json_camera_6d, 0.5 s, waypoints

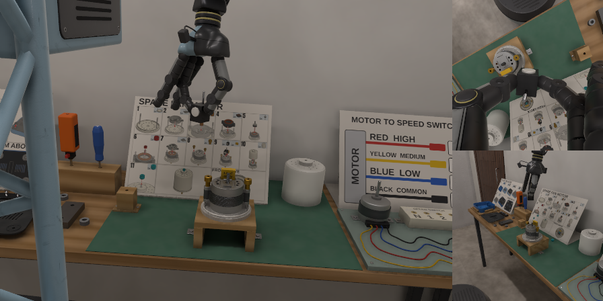R -61 -108 910, -10 99 9, -86 -13 50, 26, tips 0 -26 175, 30 102 174, 0 23 177, -30 95 177. Base. Camera 1285, 6 -95 -32
{"arm": {"position": [-0.061, -0.108, 0.910], "rotation": [-0.506, 0.024, -0.862, -0.857, -0.129, 0.499], "gripper": 0.026, "thumb": [0.000, -0.026, 0.175], "index": [0.030, 0.102, 0.174], "middle": [0.000, 0.023, 0.177], "ring": [-0.030, 0.095, 0.177]}, "base": [0.000, 0.000, 0.000]}

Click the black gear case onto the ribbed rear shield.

{"arm": {"position": [0.006, -0.021, 0.886], "rotation": [-0.061, 0.109, -0.992, -0.998, 0.003, 0.062], "gripper": 0.011, "thumb": [0.000, -0.005, 0.168], "index": [0.030, 0.108, 0.170], "middle": [0.000, -0.012, 0.161], "ring": [-0.030, 0.095, 0.177]}, "base": [0.000, 0.000, -0.001]}
